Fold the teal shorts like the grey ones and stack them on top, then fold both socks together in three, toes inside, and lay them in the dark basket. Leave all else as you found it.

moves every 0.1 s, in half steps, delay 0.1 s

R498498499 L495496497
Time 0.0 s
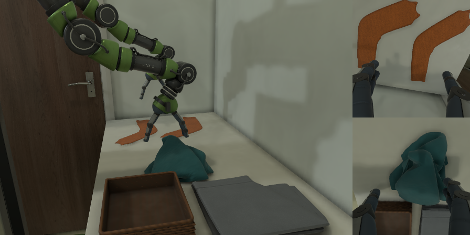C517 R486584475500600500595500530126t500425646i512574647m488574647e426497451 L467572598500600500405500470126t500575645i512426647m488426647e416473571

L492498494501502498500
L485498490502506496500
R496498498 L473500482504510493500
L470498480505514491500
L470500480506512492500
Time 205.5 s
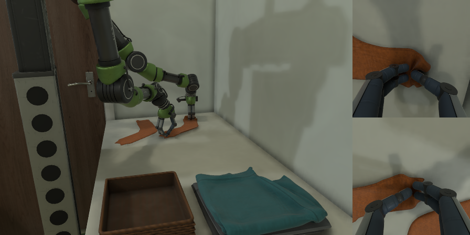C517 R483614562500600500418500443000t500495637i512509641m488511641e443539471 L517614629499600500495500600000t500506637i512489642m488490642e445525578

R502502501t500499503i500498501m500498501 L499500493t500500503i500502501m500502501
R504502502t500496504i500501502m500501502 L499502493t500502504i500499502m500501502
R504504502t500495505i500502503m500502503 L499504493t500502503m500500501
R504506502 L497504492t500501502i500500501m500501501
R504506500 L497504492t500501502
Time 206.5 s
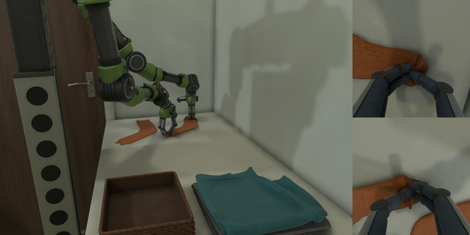C517 R484614563500600500418500443000t500497641i512504643m488505643e444539473 L517614627500600500495500600000t500504640i512494643m488493644e445525577

Rt500513493i500489495m500490495 Li500511495m500513494
Rm500490495 Lt500487493
R498504499t500513493i500489495m500490495
hold
hold
R499504497
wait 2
R498498499 L497496496
R500488500500498500500 L496486494
R500480500m500489495 L496478494i500511495
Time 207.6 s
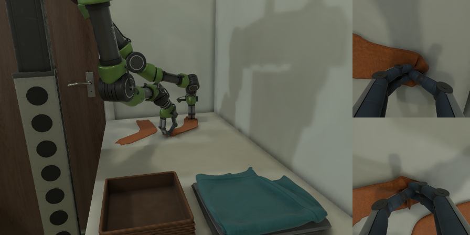C517 R485614563500600500418500443000t500499640i512503643m488504643e445539473 L517614627500600500495500600000t500504640i512495643m488494644e444526577

R500474500 L496470494t500487493m500514494
R500468500 L496464495
R499464502501498498500i500488495 L493460496t500488494
R498458499500496500500t500513493 L489454499500496500500i500510495
R496454498500494500500 L486448502500494500500m500512494
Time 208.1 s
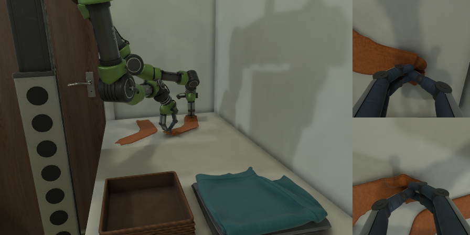C517 R485609564500600500419500442000t500499640i512503643m488503643e444539472 L516608626500600500495500600000t500502640i512497643m488496644e441528575

R496446495500494500500m500489495 L479444501500492500500
R494442495500494500500i500488494 L475442501500494500500m500513494
R491442491500492500500t500514492 L470442498500492500500
R489444490500492500500m500488495 L467446494500492500500
R487450486500490500500 L463452488500490500500t500487493i500511495
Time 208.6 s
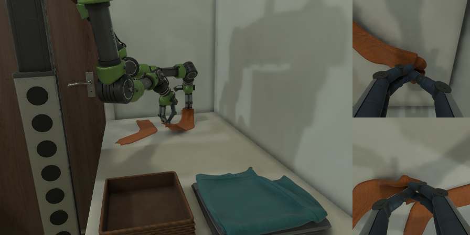C517 R484597563500600501421500438000t500499641i512503644m488503643e443539470 L512596626500600500491500600000t500501640i512497643m488496644e435531573

R483454485500490500500 L459456483500490500500
R479458476498490499500i500487494m500488494 L455460479500490500500
R474460471500490500500 L450462474500490500500m500513493
R471464465500490500500 L448466471499490502500i500512495
R468468461500490500500 L448468469499492502500
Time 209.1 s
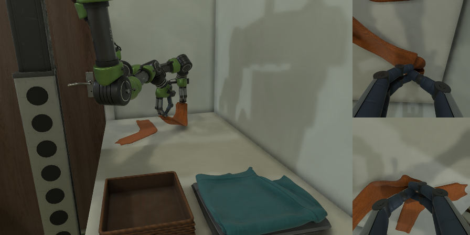C517 R481587560500600500426501432000t500499641i512502644m488503644e442540465 L503586623501600500483500599000t500501640i512497643m488496644e427535570

R467472458500492500500t500515492 L451474468499492502500
R467478458499492502500 L451478468500492500500m500514493
R466482460499494502500 L455484470t500487493
R469486464500494500500t500515491i500487493m500487494 L458488472500494500500i500512494
R473488466500494500500 L463490472
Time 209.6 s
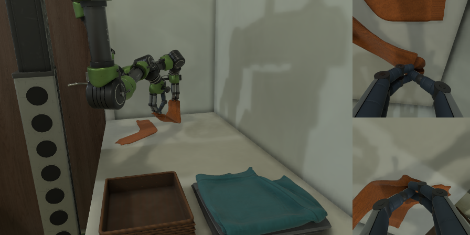C517 R474581551500600500431500428000t500499641i512502644m488503644e439541456 L492581616500600500477500597000t500501640i512497644m488497644e418538565

R475490469 L465492473499496502500t500486492
R476492472500496500500i500486493 L467494476499496502500
R479496476m500487493 L472496481500496500500
R486496484500498500500 L482498486
hold
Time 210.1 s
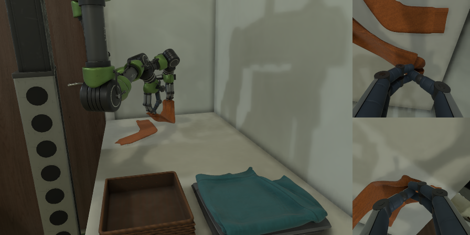C517 R468579545500600501433501425000t500499641i512502644m488503644e437541449 L485579611500600500474500597000t500501641i512497644m488497644e411540562

hold
L498498499
hold
R499500497
hold
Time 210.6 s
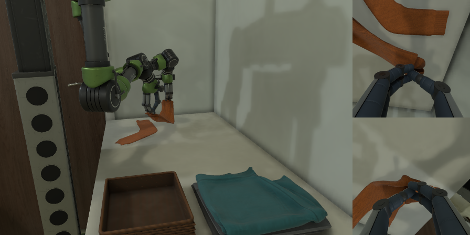C517 R467579544500600500434500425000t500499641i512502644m488503644e437541448 L484579610500600500473500596000t500501641i512497644m488497644e410540561

hold
hold
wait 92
R493500501 L494500499
R488502501500498500500 L488502501500498500500
R484502501 L483502502
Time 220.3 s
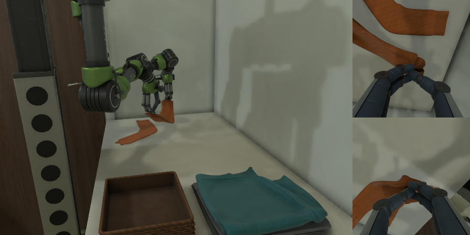C517 R467579544500600500434500425000t500499641i512502644m488503644e437541448 L483579610500600500473500596000t500501641i512497644m488497644e410540561

R484504501 L481502502
R484504501 L481502502
R481506502500498500500 L480504503500498500500
R479506502 L479504502
R479508502 L476504503
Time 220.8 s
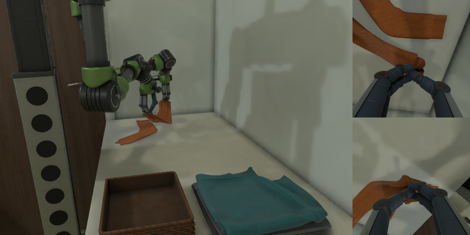C517 R463580544500600500435500424000t500499641i512502644m488503644e437541447 L479580611500600500472500596000t500501641i512497644m488497644e407540560

R479508502500498500500 L474506502502498501500
R477510502 L473508504
R474512502500498500500 L473510504500498500500
R473514504500498500500 L470510505500498500500
R471516503500496500500 L469512504500496500500
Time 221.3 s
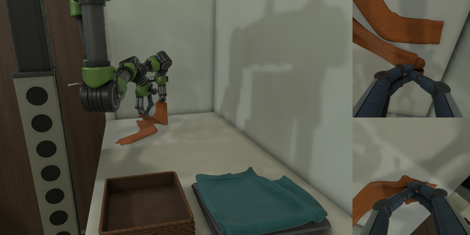C517 R459583545500600500436500423000t500499641i512502644m488503644e437541447 L474582612500600500471500596000t500501641i512497644m488497644e403541559

R471518503 L467514503
R471522503 L467518503
R471524503500498500500 L467522503500498500500
R471524503 L466524505
R470526502 L464526504
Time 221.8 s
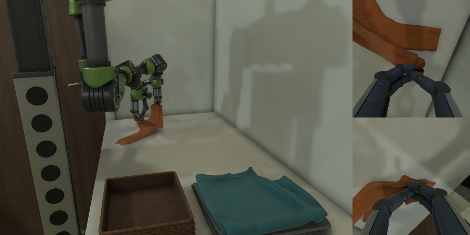C517 R452588546500600500437500422000t500499641i512502644m488503644e438541447 L467586614500600500469500595000t500501641i512497644m488497644e398541556

R469526504 L464526504
R467526503 L464528504502498501500
R466524505 L464528504
R467526503 L466526505
R470526502 L467526503
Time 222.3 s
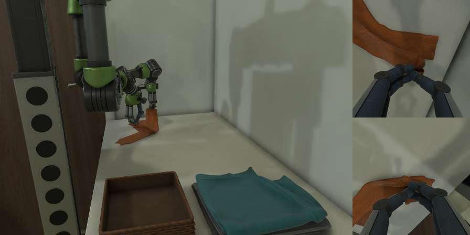C517 R446594548500600500438500422000t500499641i512502644m488503644e438541448 L459593615499600500468500595000t500501641i512497644m488497644e393541553

R472528501 L470526505
R474528502 L471528503
R477528502 L474530502
R479526501 L477528502
R484526501 L481528502
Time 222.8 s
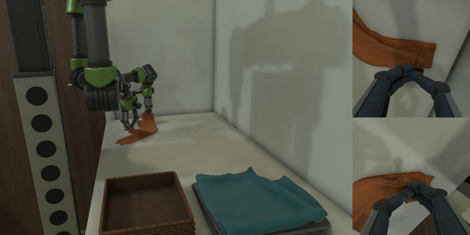C517 R440599548500600500438500422000t500499641i512502644m488503644e439541449 L454598616499600500468500595000t500501641i512497644m488497644e389540550

R486526502 L484526501
R487524500 L486526502
R489522499 L488524501
R491522500 L491522500
R494520499 L493520501
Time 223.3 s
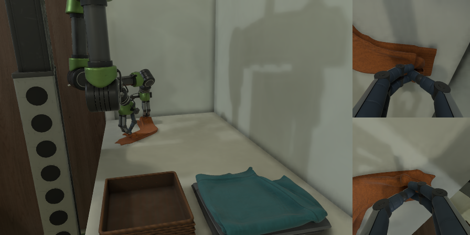C517 R437605549500600500438500422000t500499641i512502644m488503644e439541450 L450605617499600500468500595000t500501641i512497644m488497644e387540549

R494518499 L493518501
R495516497 L496516500
R496516498 L496516500
R496514498 L498514499
R496512498 L498512499
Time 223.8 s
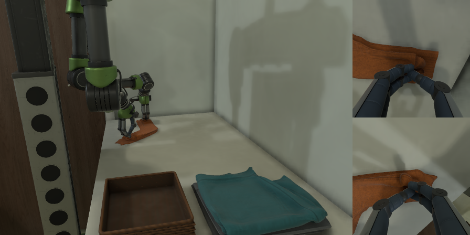C517 R436610549500600500438500422000t500499641i512502644m488503644e439541451 L449609617499600500468500595000t500501641i512497644m488497644e387540548

R496508498 L498508499
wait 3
R501500498
Rt500512494i500489495m500490495 Lt500489494i500509495m500511495
Rt500502499i500498499m500498499 Lt500499500i500502499m500502499
Rt500492503i500506502m500506502 Lt500508504i500494502m500495502
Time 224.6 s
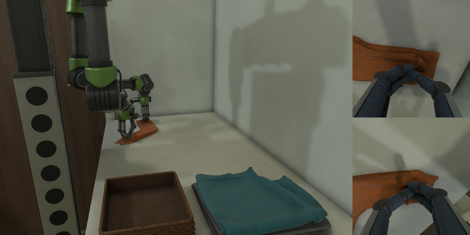C517 R436611549500600500438500422000t500499641i512502644m488503644e439541451 L449611617499600500468500595000t500501641i512497644m488497644e387540548

Rt500490503i500508502m500507502 Lt500510505i500493503m500493503
Rt500491503m500506502 Lt500510504i500494502m500493502
Lt500506502i500496501
Rt500495501i500504500m500504500 L498500499t500505500i500496500m500496500
R497500496t500498500i500502500m500503500 L499500502t500502500i500498500m500498500
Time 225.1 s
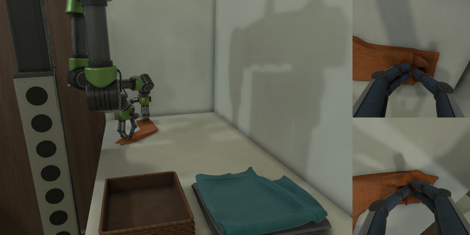C517 R436611549500600500438500422004t500489645i512510647m488510646e439541451 L449611617499600500468500595004t500511645i512490646m488490647e387540548

R496500495t500495500i500505500m500505500 L498500504t500504500i500495500m500495500
R495500493t500498500i500502500m500503500 L498498504t500502500i500497500m500498500
Rt500494500i500506500m500506500 L496498503t500505500i500494500m500494500
R495498493t500498500i500502500m500502500 L496498503t500502500i500498500m500498500
Rt500494500i500506500m500506500 L497498505t500506500i500494500m500494500
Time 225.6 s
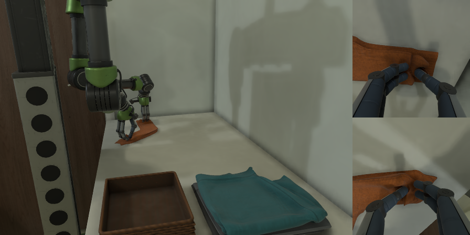C517 R435611548500600500438500422013t500484645i512514646m488515646e439541451 L448611618499600500468500595013t500516645i512485646m488486647e388540549

R495500493t500498500i500503500m500502500 L497500505t500502500i500498500m500498500
R496500494t500494500i500507500m500506500 L497500505t500506500i500494500m500494500
R495500493t500498500i500502500m500502500 L498500504t500502500i500498500m500498500
R494500495t500494500i500506500m500507500 L498498504t500506500i500493500m500493500
R494500495t500498500i500502500m500502500 L495498504t500502500i500498500m500498500
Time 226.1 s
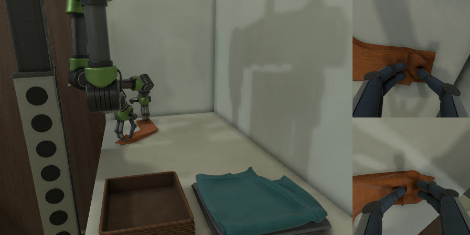C517 R435611547500600500438500422026t500478645i512521647m488521646e439541450 L448611619499600500468500595025t500522645i512480646m488480647e388540549

R495500493t500494500i500507500m500507500 L495500504t500507500i500493500m500493500
Rt500498500i500502500m500502500 L497500505t500502500i500498500m500498500
R496500494t500493500i500507500m500507500 L498500504t500507500i500493500m500493500
R496500494t500498500i500502500m500502500 L498498504t500502500i500498500m500498500
R495498493t500495500i500505500m500505500 L496498503t500505500i500495500m500495500
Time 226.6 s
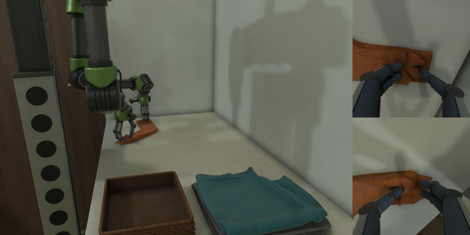C517 R434611546500600500438500422036t500473645i512526647m488526646e439541449 L448611621499600500468500595037t500527645i512474646m488474647e389540549

Rt500498500i500502500m500502500 L496496503t500501500i500498500m500498500
R497492496t500495500i500505500m500505500 L497492501t500504500i500495500m500495500
R499486497t500498500i500502500m500502500 L498484499t500501500i500498500m500498500
R498476499t500495500i500505500m500505500 L498476499t500506500i500495500m500494500
R498470499t500498500i500502500m500502500 L498470499t500502500i500499500m500498500
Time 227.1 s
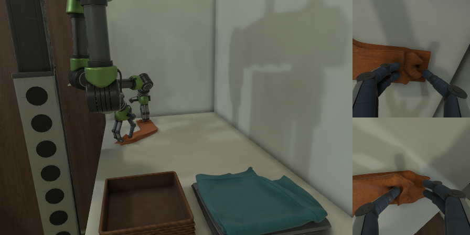C517 R433610545500600500438500422048t500467645i512532647m488532646e439541448 L447610621499600500468500595047t500532645i512468646m488469647e389540549

R498466499t500495500i500506500m500506500 L498466499t500506500i500494500m500494500
R499466497t500498500i500502500m500502500 L499466497t500502500i500498500m500498500
R499468497t500495500i500505500m500505500 L501468498t500505500i500494500m500495500
R499474497 L501472498
R500482500 L500480500i500497500
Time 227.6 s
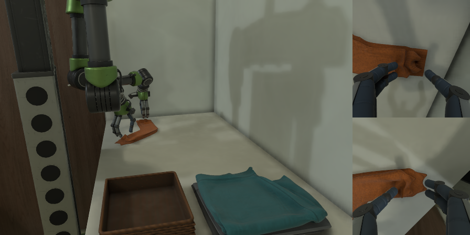C517 R433603545500600500438500422056t500463645i512536647m488536646e440541447 L447603621499600500468499595056t500537645i512464646m488464647e388540548

R500490500
hold
R498498499
hold
Rt500502500i500498500m500498500 Lt500498500i500502500m500502500
R498502499t500504500i500497500m500497500 L499502497498500499500t500496500i500503500m500503500
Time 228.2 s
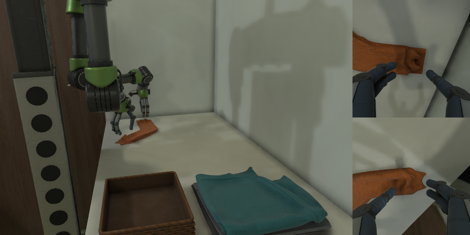C517 R433601545500600500438500422062t500460645i512539647m488539646e440541447 L447601622499600500468500595061t500540645i512461646m488461647e388540548

R498506499501500498500t500501500i500499500m500499500 L497506496t500499500i500501500m500501500
R498510499t500506500i500495500m500495500 L496510498496500498500t500494500i500504500m500504500
R498512499503500499500t500503500i500497500m500497500 L496512498t500497500
R498514499503500499500t500501500i500499500m500499500 L498514499t500495500i500504500m500504500
R496514498504500497500t500509498i500492499m500493499 L498512499498500499500t500486497i500511498m500511498
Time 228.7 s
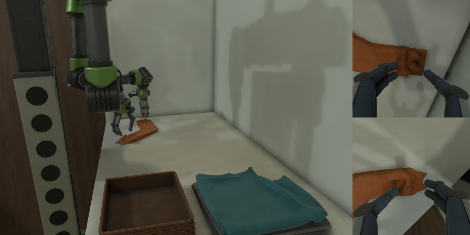C517 R433603546501600501438501422052t500465645i512535647m488535647e440541447 L447603621500600498468502595052t500535646i512465646m488465647e388540548

R496514498t500502500i500497500m500497500 L496512498496502498500t500497500i500502500m500503500
R496514498t500506499i500495499m500495499 L496512498t500499500i500501500m500502500
R498514499503500499500t500499501i500500501m500500501 L496514498496500498500i500499501m500499501
R497512501504500497500t500509498i500493499m500493499 L498514499
R497512501t500502501i500497501m500497501 L498512499498500499500i500499500
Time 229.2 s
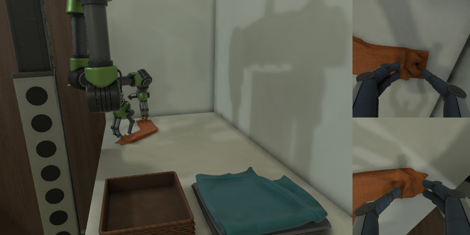C517 R432606546502600502438503422044t500470645i512530646m488531646e440541447 L447606621501600496468504595043t500530645i512469646m488470647e389540548

R498512499t500506499i500495499m500496499 L496512498498500499500t500494499i500504499m500505499
R498514499503500499500t500498501i500500501m500500501 L496512498t500500501i500501500m500501500
R498514499 L496512498498500499500t500493499i500506500m500506499
R498512499i500501500 L499510497t500502501i500501501m500500501
R498510499 L499510497t500501500
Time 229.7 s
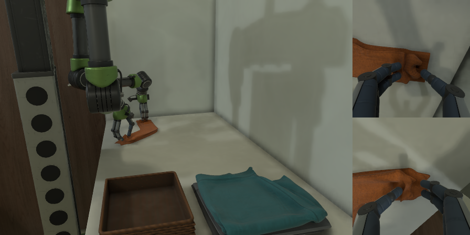C517 R432609546503600504438505422037t500473645i512527647m488527647e440541447 L446609621502600495468506595037t500527645i512473646m488473646e389540548

R499510497 L501510498m500498500
R499510497 L501510498
R501510498 L498510499
R500510500 L498510499
R498510499 L498510499
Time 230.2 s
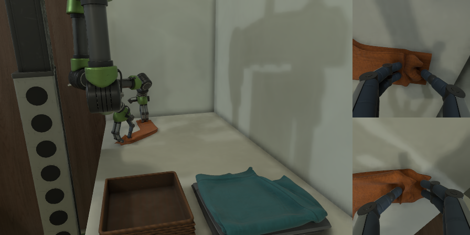C517 R432612546503600504438505422038t500472645i512527646m488527647e440541447 L446612621502600494468506595039t500529645i512473647m488472646e390540549

R498510499 L499510497
R499512497 L499510497
R499512497 L499510497
R499498497 L498498499
Ri500501501
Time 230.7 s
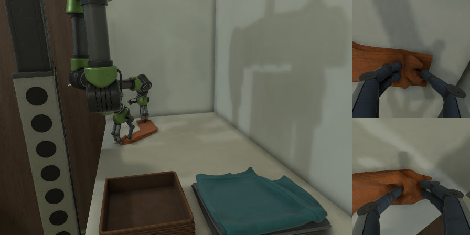C517 R432613546503600504438505422037t500472645i512526646m488526646e440540448 L446613621502600495468505595039t500529645i512472647m488472646e390540549

Lm500500501
R500500500m500501500
hold
Lt500501501
hold
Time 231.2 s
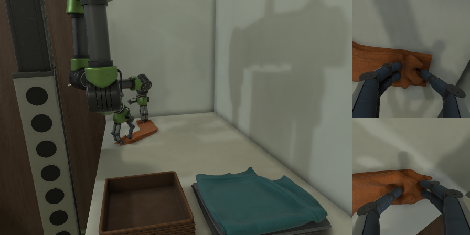C517 R432613546503600504438505422038t500472645i512527647m488527647e440541448 L446613621502600494468506595039t500529645i512472647m488472647e390540549

R501502498 L501500498i500500499m500500499
R501504498
hold
R500504500t500501500i500498500m500499500
R502504501t500509498i500492498m500493498 Li500500501
R504506502t500517494i500486496m500486496
R504504505t500525490i500480494m500480494
R504502505t500521492i500483495m500483495 Lt500500499
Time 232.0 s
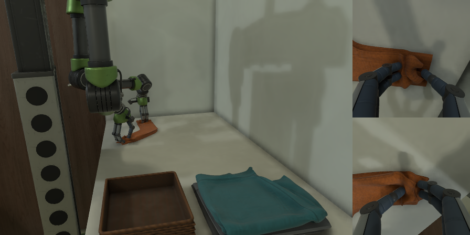C517 R433614546503600504438505422019t500482642i512518644m488519644e440541448 L446613621502600495468506595040t500529646i512472647m488472646e390540549

R504502505i500488497m500488497
R504502505t500505500m500493499
R504504505t500502501i500496500m500496500
R504506505t500501502m500497501
R503506504t500500502i500498501m500498501
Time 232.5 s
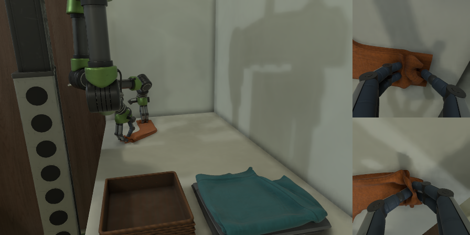C517 R434614548503600504438505422000t500494639i512509643m488509643e439541449 L446613621502600494468506595040t500529645i512472647m488472646e390540549

R503506504t500503500i500495499m500495499
R504504505i500495499 Lt500500501
R504506505t500508497i500491497m500491497
R504504505t500510496i500490497m500490497
R504504505t500512494i500488495m500487495 Li500499499
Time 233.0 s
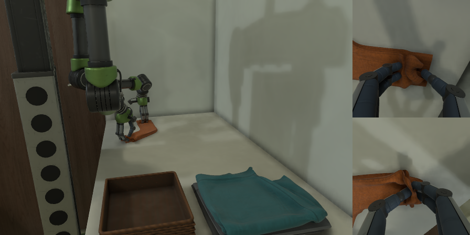C517 R434614549503600504438505422000t500494641i512508644m488509644e439541450 L446613621502600495468506595040t500529646i512473647m488472646e390540549

R504504505t500514493i500487494m500486494
R505506503i500486494
hold
R501504498 Li500500501
hold
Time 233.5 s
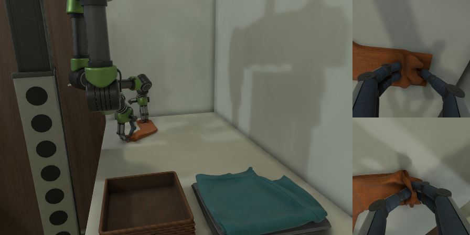C517 R435614550503600505438505422000t500494641i512507644m488508644e439541451 L446613621502600495468506595040t500529646i512472646m488472646e390540549

R501506498
Lt500500499
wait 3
R501494498498500499500
R503484499
R504474500 Lt500501501i500501500
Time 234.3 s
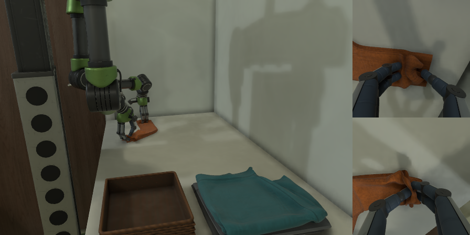C517 R435614550503600504438505422000t500494641i512507644m488508644e439541451 L446613621502600494468506595040t500529645i512472647m488472646e390540549

R504468502
R505468503497498501500
R505468507496496503500
R506470510496496503500 L498500499
R508470511496496503500
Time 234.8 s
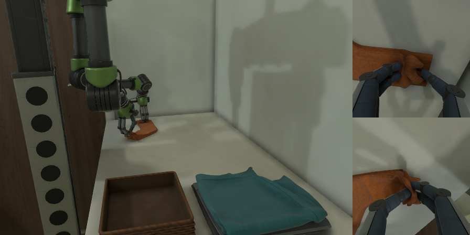C517 R437607551502600502439503421000t500494641i512507644m488507644e439541451 L446613621502600494468506595040t500529646i512473647m488472646e390540549

R510472512495496504500t500514493
R511474514494496504500 Li500500499
R511476517494496504500
R511476517494496504500m500486494 Lt500499500
R513478518493494505500t500515492
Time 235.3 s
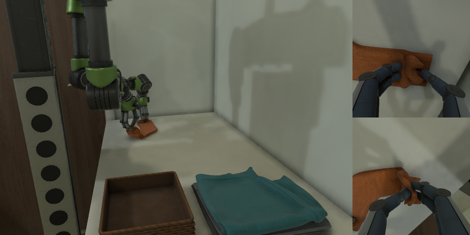C517 R439602554500600499441499419000t500495641i512507644m488508644e438541455 L446613621502600494468506595040t500529646i512473646m488472646e390540549

R515478519493494505500 Li500500501
R516480522493494505500i500486493
R514482521494496504500
R509488514 Lt500501500
R504494506
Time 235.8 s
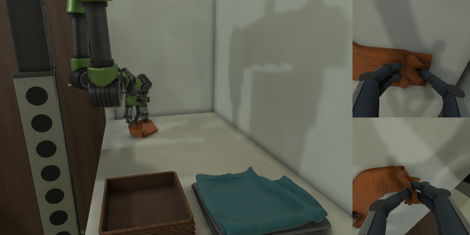C517 R442597559496600493445492417000t500495641i512507644m488507644e438540461 L446613621502600495468506595039t500529646i512472647m488472646e390540549

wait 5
R499500497 Li500499500
hold
hold
R504496505496498503500
R511494513495496504500
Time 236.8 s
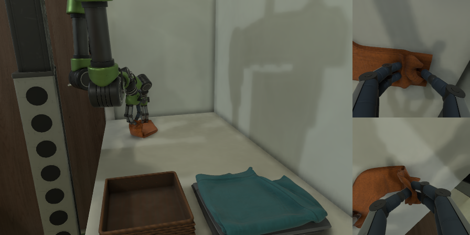C517 R443597559496600492445492417000t500495641i512507644m488507644e438540463 L446613621502600494468506595040t500529646i512472647m488472646e390540549

R516492517493494505500
R516494517493494505500
R515494519493496505500
R515496519493496505500 Li500500499
R515496519493496505500
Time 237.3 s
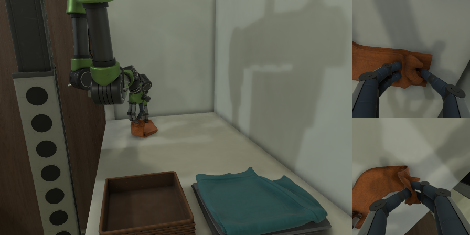C517 R446596563493599487448485416000t500495641i512507644m488507644e439540469 L446613621502600494468506595040t500529646i512472647m488472646e390540549

R513498518491496504500
R511502519491496504500
R511504522491494504500 Li500500501
R510506521493494505500
R510508521493496505500
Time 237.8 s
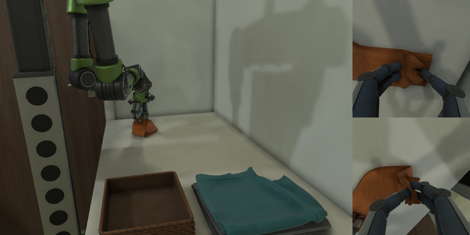C517 R449596567489597480452477415000t500495641i512507644m488507644e440538477 L446613621502600494468506595040t500529646i512472646m488472646e390540549

R511510519494496504500
R510512521493496505500
R510514521493496505500
R508516520493496505500
R509518518494498504500
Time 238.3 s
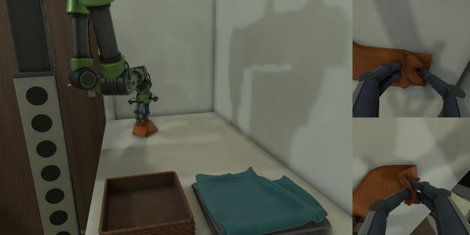C517 R451598572486596474456470415000t500495641i512507644m488507644e442535486 L446613621502600494468506595040t500529645i512472647m488472646e390540549

R511518519492498503500
R510522516492498503500 Li500501500
R508522515494498504500
R505526512496500503500
R504524509496500503500
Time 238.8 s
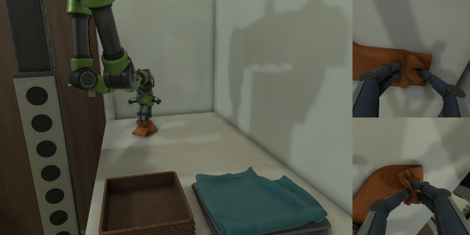C517 R453603576484593468458464417000t500495641i512507644m488507644e444531495 L446613621502600494468506595040t500529645i512472647m488472646e390540549

R502518505
hold
hold
hold
hold
R500498500503500499500t500513493i500487494m500487494
